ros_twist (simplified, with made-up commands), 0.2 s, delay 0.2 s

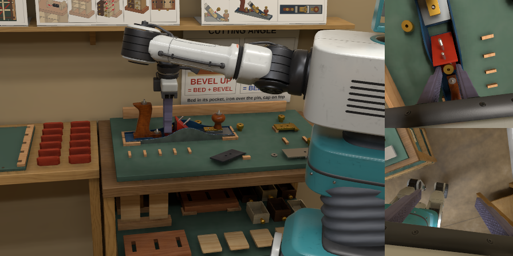R 269 -200 302, 0 0 -100, 0 -100 0, 128. L 304 575 60, 0 0 -100, -93 -38 0, 33. Base. Camera -977 162 682, 88 23 -42, 27 -96 4

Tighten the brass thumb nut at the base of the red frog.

right_twist: {linear: {x: 0.000, y: 0.000, z: 0.000}, angular: {x: 0.00, y: 0.00, z: 0.00}}
right_gripper: {position: 0.128}
left_twist: {linear: {x: -0.004, y: -0.003, z: 0.001}, angular: {x: 0.00, y: -0.01, z: 1.17}}
left_gripper: {position: 0.038}
cmd_vel: {linear: {x: 0.000, y: 0.000}, angular: {z: 0.00}}
